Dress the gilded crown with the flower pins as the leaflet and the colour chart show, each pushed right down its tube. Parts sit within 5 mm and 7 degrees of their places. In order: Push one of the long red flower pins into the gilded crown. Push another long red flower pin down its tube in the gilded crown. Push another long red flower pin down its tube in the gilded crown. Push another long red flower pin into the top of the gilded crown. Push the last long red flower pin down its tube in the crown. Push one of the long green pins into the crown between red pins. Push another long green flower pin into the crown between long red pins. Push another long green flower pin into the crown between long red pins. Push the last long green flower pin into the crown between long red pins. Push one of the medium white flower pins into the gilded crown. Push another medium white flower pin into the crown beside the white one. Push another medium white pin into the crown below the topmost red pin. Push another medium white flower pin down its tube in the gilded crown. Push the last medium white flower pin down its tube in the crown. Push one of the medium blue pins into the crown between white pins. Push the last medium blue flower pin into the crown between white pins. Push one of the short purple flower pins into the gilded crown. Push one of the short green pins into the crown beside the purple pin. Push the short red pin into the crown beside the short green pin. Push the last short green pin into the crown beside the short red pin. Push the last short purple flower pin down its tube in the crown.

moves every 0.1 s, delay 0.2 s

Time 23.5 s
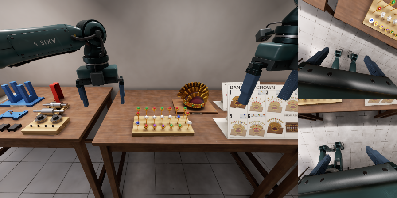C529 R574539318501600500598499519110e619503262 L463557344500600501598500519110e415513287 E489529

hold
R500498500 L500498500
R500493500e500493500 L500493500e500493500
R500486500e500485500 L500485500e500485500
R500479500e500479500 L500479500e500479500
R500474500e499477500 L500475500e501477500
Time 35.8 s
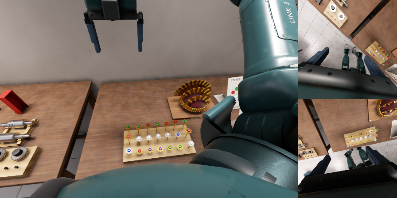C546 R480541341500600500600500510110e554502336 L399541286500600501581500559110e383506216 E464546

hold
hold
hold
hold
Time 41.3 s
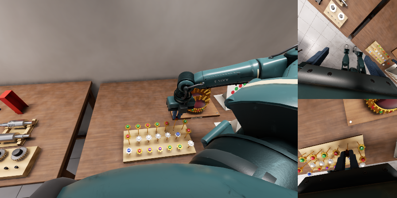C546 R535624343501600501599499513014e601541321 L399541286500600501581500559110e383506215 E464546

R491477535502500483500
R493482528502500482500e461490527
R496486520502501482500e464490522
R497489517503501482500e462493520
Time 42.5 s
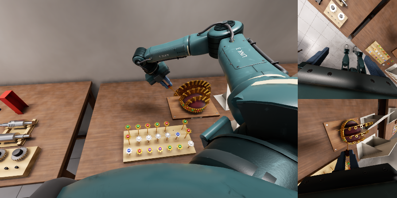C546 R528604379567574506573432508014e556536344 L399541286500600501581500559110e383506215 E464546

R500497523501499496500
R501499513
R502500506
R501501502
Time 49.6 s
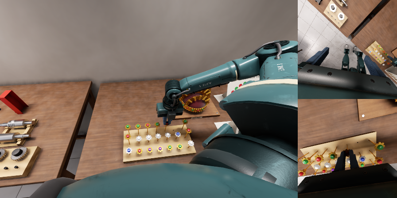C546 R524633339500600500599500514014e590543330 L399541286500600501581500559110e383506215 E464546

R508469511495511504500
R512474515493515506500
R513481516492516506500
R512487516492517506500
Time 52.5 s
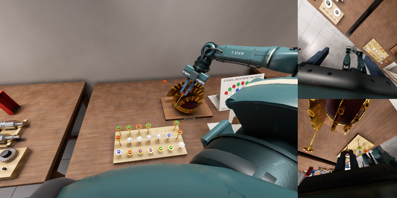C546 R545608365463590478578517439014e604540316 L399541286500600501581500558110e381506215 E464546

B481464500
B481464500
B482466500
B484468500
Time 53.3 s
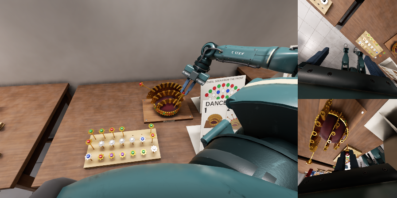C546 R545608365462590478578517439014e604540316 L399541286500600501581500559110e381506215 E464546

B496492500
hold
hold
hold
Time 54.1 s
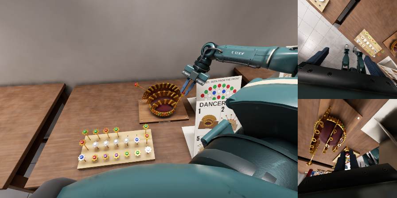C546 R545608365462590478578517439014e605540316 L399541286500600501581500558110e383506215 E464546

R503497503500501500500
R508494506499502501500
R514491510498504502500
R519488513496507503500
R523485516495511504500
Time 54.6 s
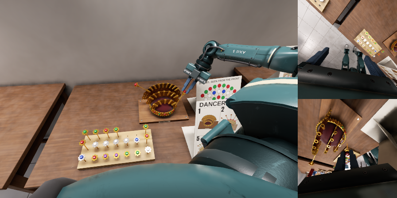C546 R547607367461589478576517437014e605540316 L399541286500600501581500559110e383506215 E464546

R524485518494514505500
R522487517493514505500
R519489517493514506500
R516491517493515506500
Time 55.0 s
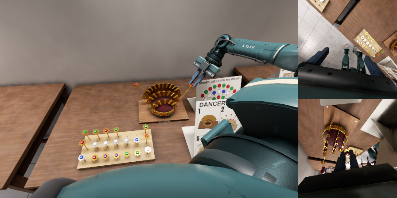C546 R557601374452585478563516424014e606540315 L399541286500600501581500559110e383506215 E464546

R515493518493515505500
R513496518493514505500
R510498518493515505500
R509500518493515506500
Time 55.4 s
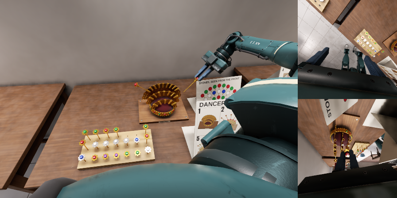C546 R564597381440578481544512411014e604540317 L399541286500600501581500559110e383506215 E464546

R507501518494515506500
R504504518494514505500
R501507516495512504500
R498508512496509503500
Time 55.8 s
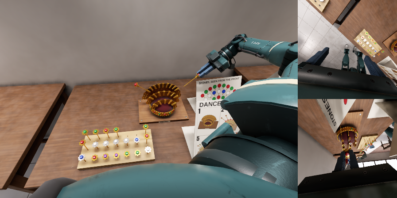C546 R567597389430571488522505403014e600541322 L399541286500600501581500559110e383506215 E464546

R497507509497506502500
R497505505498503501500
R497503502
R499501500500501500500
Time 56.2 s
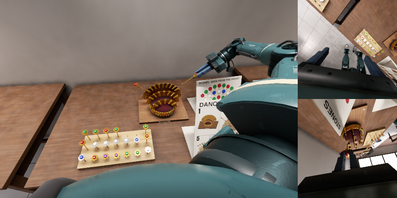C546 R566600394426567492511500401014e596543326 L399541286500600501581500559110e383506215 E464546

hold
hold
hold
hold
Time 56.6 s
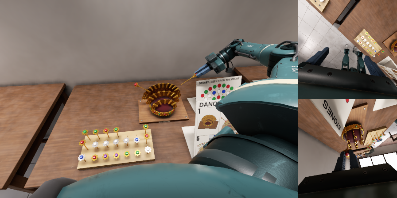C546 R566600394426567493510500400014e596543326 L399541286500600501581500559110e383506215 E464546

R498504497500499500500
R497508494499499500500
R496509495
R495507497
R495505499
R496505500500500501500
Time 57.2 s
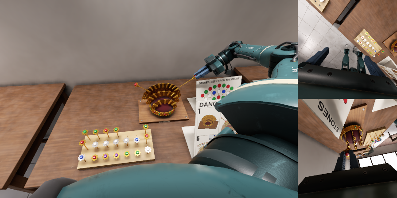C546 R565603392426567492511499401014e596543325 L399541286500600501581500558110e383506215 E464546

R494508500500500502500
R493510499500500503500
R493511499500500504500
R494510499500500504500
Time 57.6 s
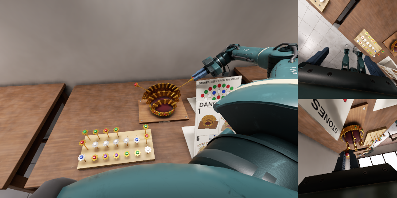C546 R562606392425566491511499401014e596544326 L399541286500600501581500559110e383506215 E464546

R495507500
R496504500
hold
hold
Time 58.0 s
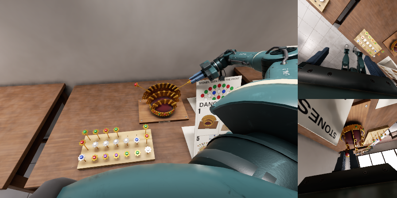C546 R560610391422562491511500401014e594546327 L399541286500600501581500558110e383506215 E464546

R499501500499500500510
R499501500499500500507
hold
hold
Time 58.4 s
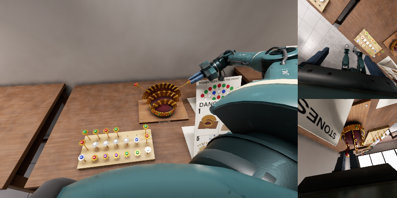C546 R559610391422562491511499401017e594547327 L399541286500600501581500559110e383506215 E464546

R500500500
R504497501
R507492500
R506486491501498499500
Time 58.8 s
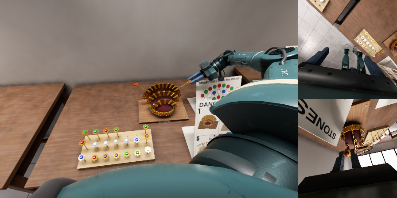C546 R559610391422562491511499401021e594547327 L399541286500600501581500559110e383506215 E464546

R501483480502497497500
R492482469503495495500
R484483461504493494500
R477487457505491491500
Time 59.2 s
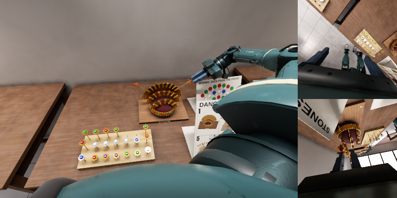C546 R561604386425565490514500401021e599543322 L399541286500600501581500559110e383506215 E464546

R472490455506489489500e522496470
R470496459507488488500e513499480
R470501464507487487500e506499491
R470506470507487487500e500498501
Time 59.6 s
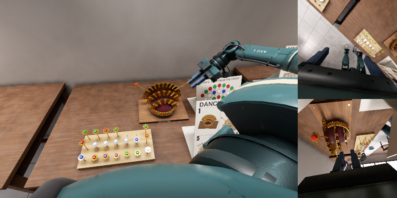C546 R551599368436576486528506404021e611538308 L399540286500600501581500559110e383506215 E464546

R471511474507487487500e496500508
R470515475507487487500
R469518477507488487500
R468521476507488487500
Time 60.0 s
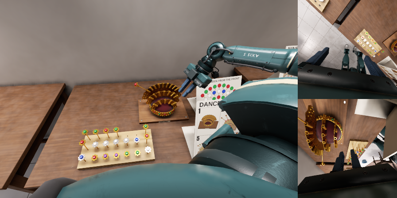C546 R539602356455588486546509412021e612538307 L399541286500600501581500559110e383506215 E464546

R466522475507487487500
R465523472507487487500
R464523469506488487500e466506537
R463522465506490489500e459508536
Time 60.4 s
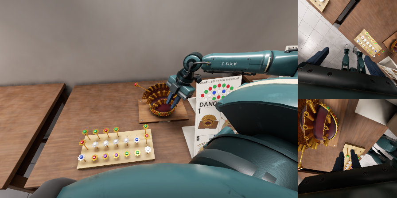C546 R524611346476596490563508423021e605540317 L399541286500600501581500559110e383506215 E464546

R463519464506491490500
R467518462504492491500
R471515465503493493500
R477512472502495495500
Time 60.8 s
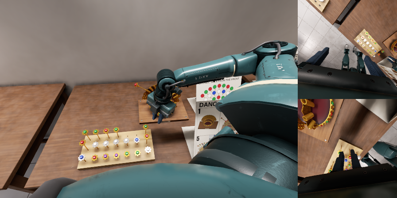C546 R509620331493600497575503434021e588544332 L399541286500600501581500559110e383506215 E464546

R484508479502497497500
R491505487
R496503494
R499502498
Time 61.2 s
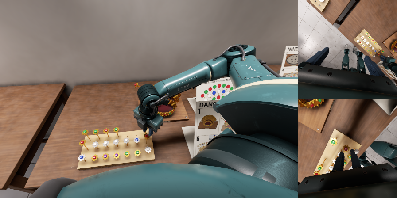C546 R500625320500600500579500439021e571550340 L399541286500600501581500559110e383506215 E464546

R500501500
hold
hold
hold
R500505505
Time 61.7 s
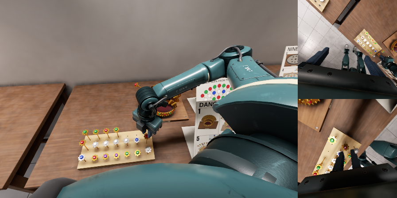C546 R499626319500600500579500439021e569551340 L399541286500600501581500558110e383506215 E464546

R499511509
R500514507e496503500
R500514502e495502501
R500512500
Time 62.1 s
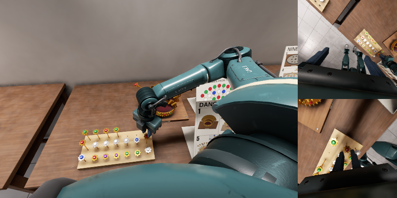C546 R499629322500600500579500439021e569551340 L399541286500600501581500559110e383506215 E464546

R500510500
R500508500
R500506500
R500503500500500499500
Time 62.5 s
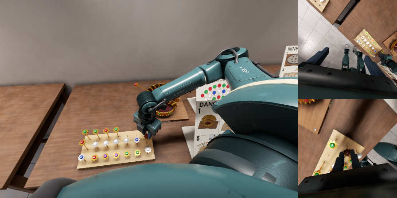C546 R499633322500600500579500439021e568552340 L399541286500600501581500559110e383506215 E464546

hold
hold
hold
R501501499500500500479
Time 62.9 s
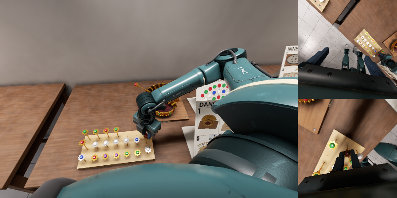C546 R499634322500600500579500439021e567553341 L399541286500600501581500558110e383506215 E464546

hold
hold
hold
hold
hold
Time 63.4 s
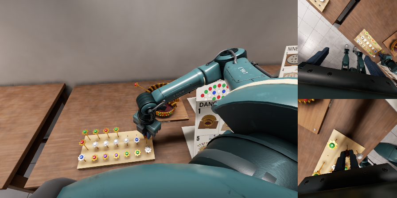C546 R499634322500600500579500439014e567553341 L399541286500600501581500558110e383506215 E464546

R500498500
R501493500
R500484500
R501474501
R507469508
R518468522500500502500
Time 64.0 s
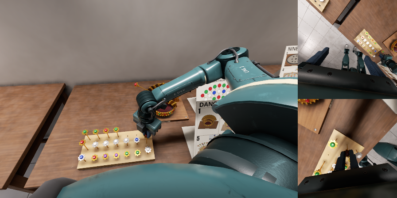C546 R499631322500600500579500439014e568552340 L399541286500600501581500559110e383506215 E464546

R526470531500500504500
R531472533499500504500
R531472533499500505500
R529471533500500506500
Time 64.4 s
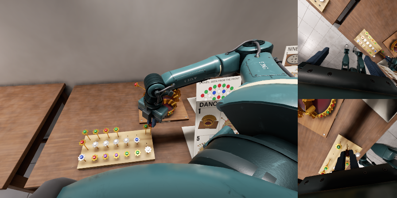C546 R506618330497600500579502439014e580545336 L399541286500600501581500559110e383506215 E464546

R529470532500501507500
R528469531499501509500
R527470533499501511500
R526472535499501511500
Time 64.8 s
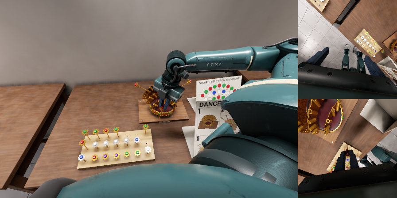C546 R519605343489599499578508438014e597540325 L399541286500600501581500559110e383506215 E464546

R525476539500500511500
R524480543500500510500
R523485546500501508500
R523488547500501506500
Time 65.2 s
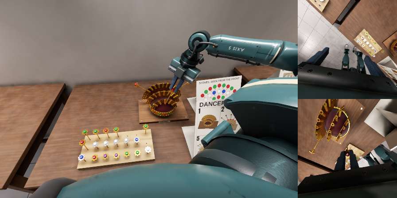C546 R530593358472596497576520438014e606539315 L399541286500600501581500559110e383506215 E464546

R523491546500500505500
R521493542500500504500
R517496535
R512499526500501501500
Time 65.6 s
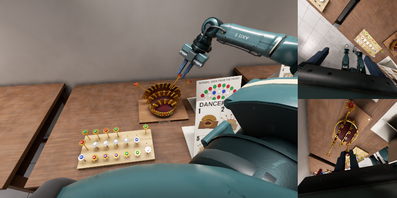C546 R540587377462593496573527437014e604539318 L399541286500600501581500559110e383506215 E464546

R506501516
R503501508
R501501503501500500500
hold
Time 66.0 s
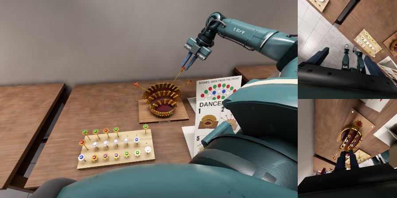C546 R546586389460591495572528436014e599539323 L399541286500600501581500559110e383506215 E464546

hold
R500500500
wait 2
R500503502499499499500e497497503
R500506504498499498500e494497506
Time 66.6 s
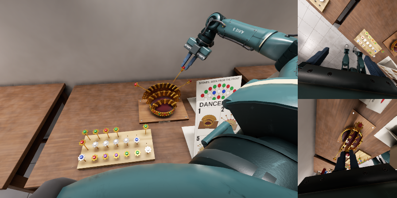C546 R546587390460591496572529436014e599539323 L399541286500600501581500559110e383506215 E464546

R499508503499500498500
R497508501
R498507500
R498507499500500501500
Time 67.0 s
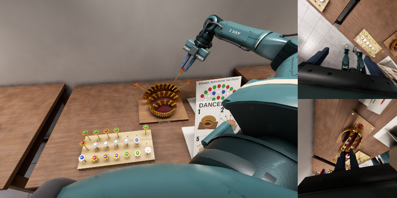C546 R546590391462592494573526436014e597539325 L399542286500600501581500558110e382506215 E464546

R498509499500500502500
R498511500500500503500
R498512500500500504500
R498512500499500504500
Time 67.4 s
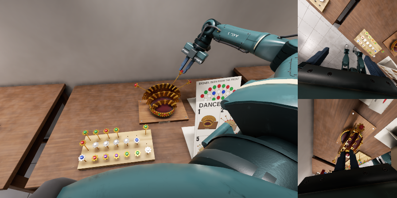C546 R545593391461592494572527436014e597540325 L399542286500600501581500559110e382506215 E464546

R498509500
R498506500
hold
hold
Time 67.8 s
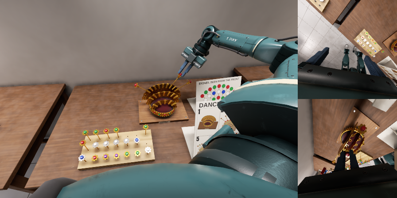C546 R544598391456589494571530436014e597541325 L399542286500600501581500559110e382506215 E464546

hold
R500502500500500500510
R500502500500500500507
hold
hold
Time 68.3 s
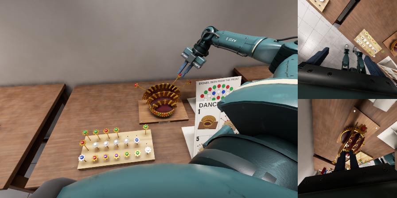C546 R544598391456589494571531436014e597541325 L399542286500600501581500558110e382506215 E464546

R499500500
R502496500
R503491499
R498487493500499500500
R488487485501498499500
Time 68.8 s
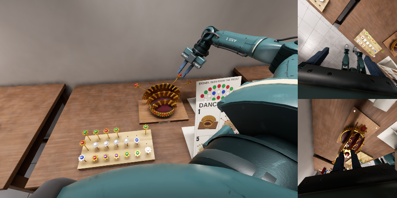C546 R544598391456589494571531436021e597541325 L399542286500600501581500559110e382506215 E464546

R475492474501496498500
R465497467501495497500
R460501464502493497500
R459503464502492496500
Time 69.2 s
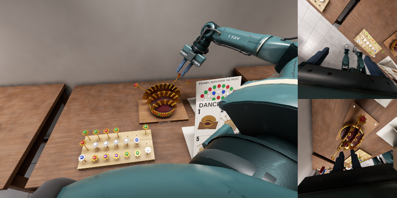C546 R539593385457590493573530439021e600540322 L399542286500600501581500559110e382506215 E464546

R459506465502491496500
R458508467502490495500e485499514 Le501500500
R458512470503488494500
R458514472504487494500
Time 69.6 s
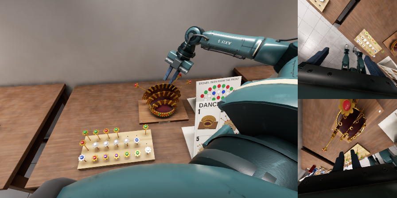C546 R522594370463593492581528449021e598540324 L399542286500600501581500559110e382506215 E464546

R459518474504485493500
R459521477504484492500
R459524480505484492500e454502525
R458525481505485492500
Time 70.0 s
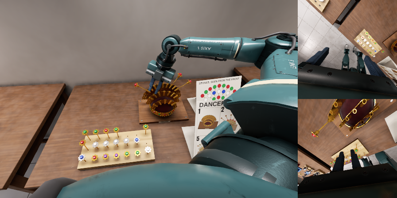C546 R504600358474596492592522467021e587540333 L399541286500600501581500559110e383506215 E464546

R458523481504486493500
R458523478504487494500
R457521478504489495500
R457520476503490495500
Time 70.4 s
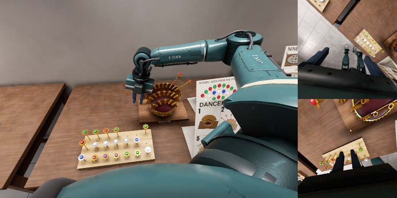C546 R486610349488599494599511489021e566542342 L399541286500600501581500558110e383506215 E464546

R457518475502492496500
R458517474502493497500e448506498
R460516474502494497500
R465513477502495498500
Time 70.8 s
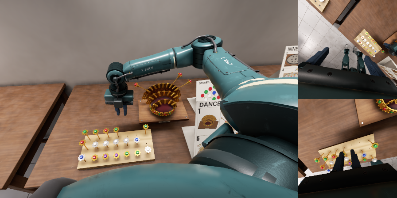C546 R468618339496600497600504505021e543546345 L399541286500600501581500559110e383506215 E464546

R473511481501496499500
R483508488
R491505494
R496503497500500500500
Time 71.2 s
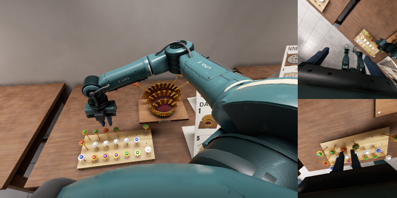C546 R453624330500600500599500512021e524548342 L399540286500600501581500558110e383506215 E464546

hold
hold
hold
hold
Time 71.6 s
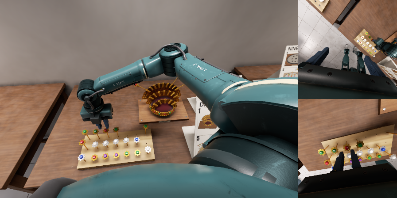C546 R450625328500600500599500513021e521549341 L399540286500600501581500558110e383506215 E464546

hold
R499505503
R499511505
R500514503
R500514501501499500500
R500512500
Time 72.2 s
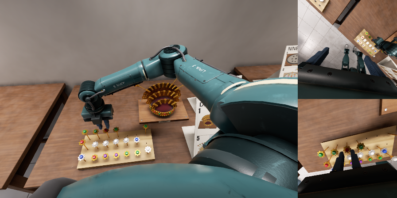C546 R450628329500600500599500513021e521550341 L399540286500600501581500559110e383506215 E464546

R500510500
R500507501
R500506500
hold
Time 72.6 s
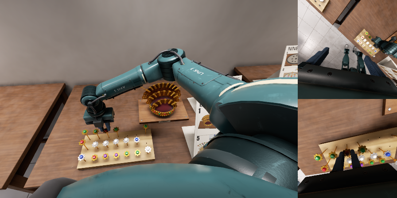C546 R450633329500600500599500514021e520553340 L399540286500600501581500559110e383506215 E464546

hold
R500502500
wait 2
R501502500500500500479
hold
